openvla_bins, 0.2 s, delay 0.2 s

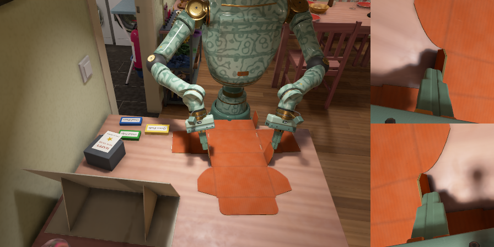R 80 93 1092, 22 95 21, -97 19 14, 0. L 361 90 1093, -22 95 23, -97 -19 -14, 0. Base. Camera 826, -1 -78 -63

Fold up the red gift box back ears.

138 130 129 128 128 128 0 118 129 129 128 128 128 0 128 128 128
